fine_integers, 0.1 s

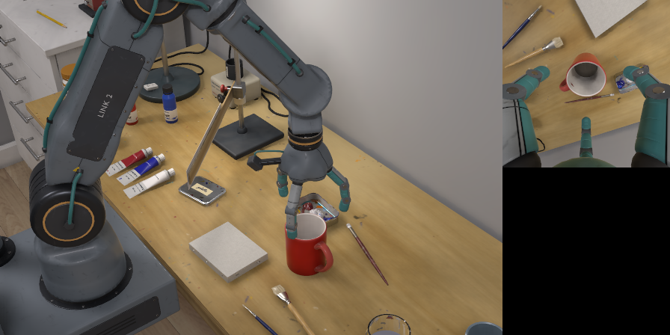R 447 -138 139, 0 0 -100, 86 50 0, 120, tips 0 -68 147, 59 34 147, -59 34 147. Camera -182 -945 983, 43 68 -59, 82 -57 -5
44737,-13779,13857,15638,27211,38,12035,0,-6782,14682,5926,3406,14655,-5927,3406,14655

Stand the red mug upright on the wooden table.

44699,-14023,9327,15644,27215,38,9959,0,-5882,14671,4807,2800,14654,-4807,2800,14654
